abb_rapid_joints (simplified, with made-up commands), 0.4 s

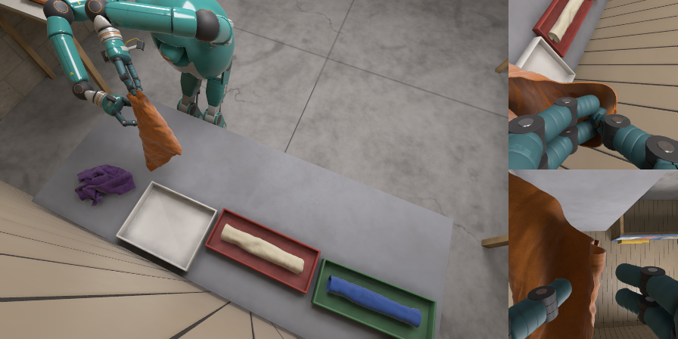R joints 134 42 -122 80 41 45 -27, 552 124 239, -8 96 -28, -100 -9 -2, 36, tips 0 -27 146, 12 26 146, -12 26 147. L joints 153 54 -93 84 -109 113 84, 588 224 477, 54 64 -54, 47 30 83, 0, tips 0 6 146, 12 -3 147, -12 -3 148. Torso joints 408. Base. Camera 940 769 1116, -39 -15 -91, -42 91 2
T_ROB_R: MoveAbsJ [134.0,42.4,-121.6,80.3,41.5,44.7,-26.8], v10, fine, tool0;
T_ROB_R: g_MoveTo 35.9;
T_ROB_R: Set_thumb [0.0,-26.8,145.6];
T_ROB_R: Set_index [11.5,26.4,146.3];
T_ROB_R: Set_middle [-11.5,26.1,146.5];
T_ROB_L: MoveAbsJ [152.7,53.9,-92.8,83.8,-108.8,113.4,84.1], v10, fine, tool0;
T_ROB_L: g_MoveTo 0.0;
T_ROB_L: Set_thumb [0.0,5.6,146.1];
T_ROB_L: Set_index [11.5,-3.3,147.0];
T_ROB_L: Set_middle [-11.5,-3.1,147.8];
Set_torso [408.0];
Set_base [0.0,0.0,0.0];

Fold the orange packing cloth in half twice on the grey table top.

T_ROB_R: MoveAbsJ [133.5,40.8,-120.5,79.8,41.8,43.1,-26.9], v40, fine, tool0;
T_ROB_R: g_MoveTo 31.6;
T_ROB_R: Set_thumb [0.0,-24.4,145.1];
T_ROB_R: Set_index [11.5,24.2,146.3];
T_ROB_R: Set_middle [-11.5,24.1,146.5];
T_ROB_L: MoveAbsJ [152.8,53.9,-92.8,83.7,-108.8,113.5,84.1], v10, fine, tool0;
T_ROB_L: Set_thumb [0.0,-9.5,138.7];
T_ROB_L: Set_index [11.5,8.9,141.4];
T_ROB_L: Set_middle [-11.5,9.7,141.4];
Set_base [0.0,-0.1,0.0];
